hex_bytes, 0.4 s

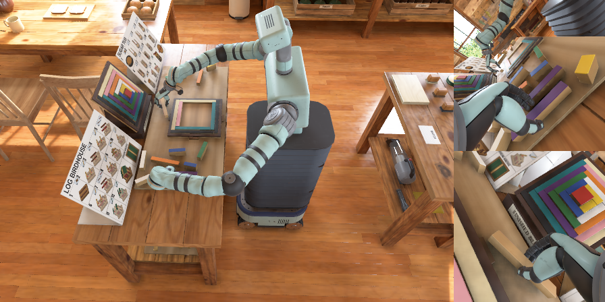R -348 1202 1203, 0 100 0, -96 0 -28, 14, tips 12 26 104, 18 52 106, 3 53 105. L -250 1193 729, 0 100 0, -2 0 -100, 30, tips 12 -18 105, 17 -60 105, 3 -61 106. Base. Camera 2048, -1 80 60, 100 1 0

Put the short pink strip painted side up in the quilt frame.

62168A7158007EB43EFFF8008008008008008008008008008027FB7FD8008008009E8800800800800800800800800800800800800
